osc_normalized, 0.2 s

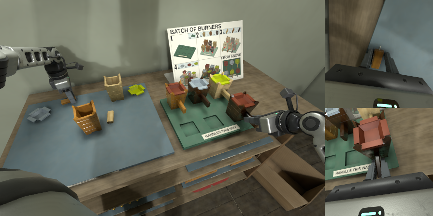R 591 -95 912, 50 53 -69, 71 -70 -2, 13. L 398 651 877, 0 0 -100, -56 -83 0, 35. Base. Head 26 45. Camera 113 36 1339, 63 32 -71, 45 -90 0

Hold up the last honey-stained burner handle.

[0.000, 0.000, 0.000, 0.000, 0.000, 0.000, 1.00, 0.000, 0.000, 0.000, 0.000, 0.000, 0.000, 1.00, 0.000, 0.000, 0.000, 0.000, 0.000]
